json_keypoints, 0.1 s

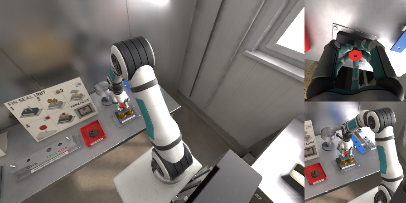R 571 -44 100, 0 0 -100, -68 -74 0, 30, tips 0 -23 145, 22 -9 145, 18 15 145, -12 19 144, -23 -2 145. Camera 2 139 831, 49 -40 -77, -63 -78 0
{"arm": {"points": [571.1, -43.9, 220.4, 587.5, -25.3, 100.4, 554.0, -61.9, 100.4], "thumb": [0.0, -22.7, 145.0], "index": [22.0, -8.9, 145.5], "middle": [17.7, 14.7, 144.8], "ring": [-11.8, 19.3, 144.2], "little": [-22.6, -2.0, 144.9]}}

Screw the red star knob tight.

{"arm": {"points": [571.7, -43.9, 220.3, 588.8, -25.7, 100.3, 553.8, -61.9, 100.4], "thumb": [0.0, -23.6, 144.9], "index": [22.6, -9.4, 145.5], "middle": [18.3, 15.2, 144.9], "ring": [-11.9, 20.0, 144.0], "little": [-22.7, -2.0, 144.9]}}
